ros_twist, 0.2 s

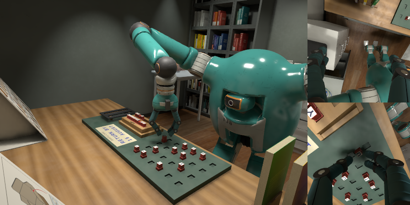R 440 -172 62, -6 0 -100, -74 67 5, 24, tips 0 -21 145, 12 20 147, -12 19 146. L 329 277 322, 0 -1 -100, -1 -100 1, 126, tips 0 75 145, 12 -74 147, -12 -74 147. Base. Camera 1002 219 376, -75 -60 -29, -63 77 4

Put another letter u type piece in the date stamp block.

right_twist: {linear: {x: 0.000, y: 0.001, z: -0.016}, angular: {x: 0.00, y: 0.00, z: 0.02}}
right_gripper: {position: 0.022}
right_thumb: {thumb_x: 0.000, thumb_y: 0.012, thumb_z: 0.000}
right_index: {index_x: 0.000, index_y: -0.014, index_z: -0.001}
right_middle: {middle_x: 0.000, middle_y: -0.008, middle_z: 0.002}
left_twist: {linear: {x: 0.000, y: 0.000, z: 0.000}, angular: {x: 0.00, y: 0.00, z: 0.00}}
left_gripper: {position: 0.126}
left_thumb: {thumb_x: 0.000, thumb_y: 0.000, thumb_z: 0.000}
left_index: {index_x: 0.000, index_y: 0.000, index_z: 0.000}
left_middle: {middle_x: 0.000, middle_y: 0.000, middle_z: 0.000}
cmd_vel: {linear: {x: 0.000, y: 0.000}, angular: {z: 0.00}}
